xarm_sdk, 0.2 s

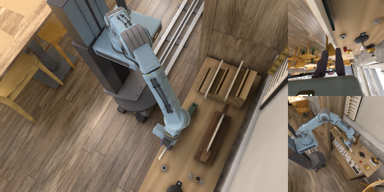R 539 -429 967, -5 -46 -89, 99 -11 0, 20. Base. Camera 681 -572 2021, -30 27 -91, 87 47 -15
arm.set_servo_cartesian([539.5, -429.2, 967.4, 179.9, 27.5, 83.6])
arm.set_gripper_position(238)
base.move(0.0, 0.0, 0.0)

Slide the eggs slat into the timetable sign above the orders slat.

arm.set_servo_cartesian([541.5, -430.0, 941.4, 179.8, 27.6, 83.6])
base.move(0.1, -0.1, 0.0)
